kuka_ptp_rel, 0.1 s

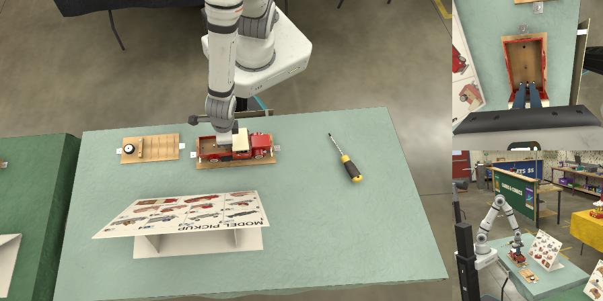R joints 46 23 138 0 18 -111, 301 -253 92, 0 -1 -100, -91 42 -1, 8. Torso joints 531. Base. Camera 658 -393 892, -37 14 -92, 48 88 -6

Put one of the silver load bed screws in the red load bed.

PTP_REL {A1 -0.04, A2 0.71, A3 -0.03, A4 -0.06, A5 -0.68, A6 0.10}
GRIP(7.1)
